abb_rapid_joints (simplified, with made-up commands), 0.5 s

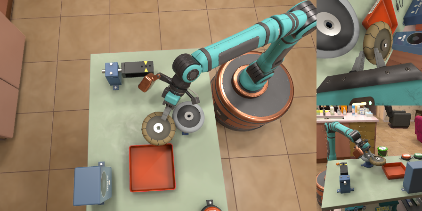R joints -36 5 84 26 58 48, 636 524 1107, 21 62 -75, 25 71 66, 29. Camera 633 750 1996, 4 -28 -96, -99 -17 0
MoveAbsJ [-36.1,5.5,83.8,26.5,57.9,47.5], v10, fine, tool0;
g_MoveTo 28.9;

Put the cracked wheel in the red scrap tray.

MoveAbsJ [-45.7,13.2,76.3,14.4,52.5,67.2], v300, fine, tool0;
g_MoveTo 0.0;
